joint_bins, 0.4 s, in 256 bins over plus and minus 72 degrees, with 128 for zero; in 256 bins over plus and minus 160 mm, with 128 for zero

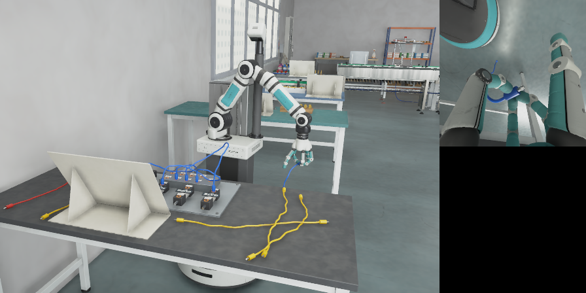R joints -84 23 108 0 48 27, 110 505 837, 0 0 -100, 53 85 0, 10, tips 0 -14 132, 96 -31 142, 7 10 131, -8 11 131, -89 -29 145. Torso joints 554. Base. Camera 2000 895 1499, -87 -40 -29, -42 91 1

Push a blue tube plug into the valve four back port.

128 128 128 128 128 128 0 128 128 128 128 128 128 128 128 128 128 128 128 128 128 128 142 128 128 128
